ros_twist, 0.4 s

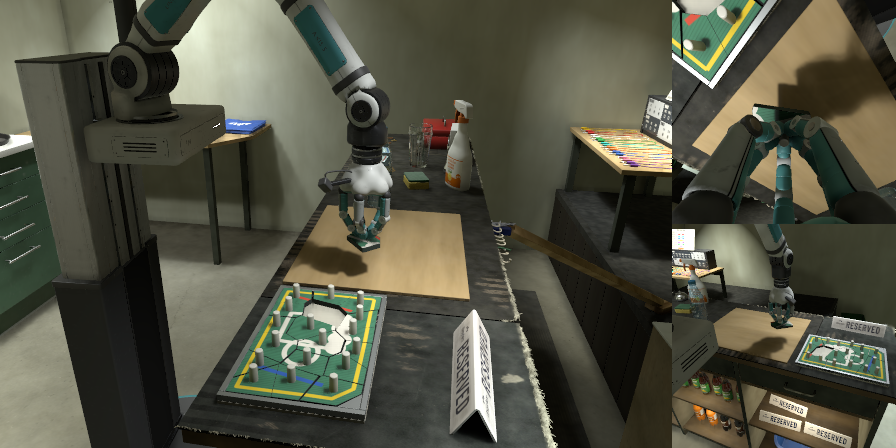R 562 -132 97, 0 0 -100, 22 98 0, 6, tips 0 -11 145, 10 -3 145, 6 9 145, -7 9 145, -10 -4 145. Base. Camera 614 -1094 505, -11 92 -38, 99 12 0

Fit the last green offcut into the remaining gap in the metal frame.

twist: {linear: {x: -0.062, y: -0.204, z: 0.001}, angular: {x: 0.01, y: 0.01, z: 0.66}}
gripper: {position: 0.018}
thumb: {thumb_x: 0.000, thumb_y: 0.000, thumb_z: 0.000}
index: {index_x: 0.000, index_y: 0.000, index_z: 0.000}
middle: {middle_x: 0.000, middle_y: 0.000, middle_z: 0.000}
ring: {ring_x: 0.000, ring_y: 0.000, ring_z: 0.000}
little: {little_x: 0.000, little_y: 0.000, little_z: 0.000}
cmd_vel: {linear: {x: 0.000, y: 0.000}, angular: {z: 0.000}}
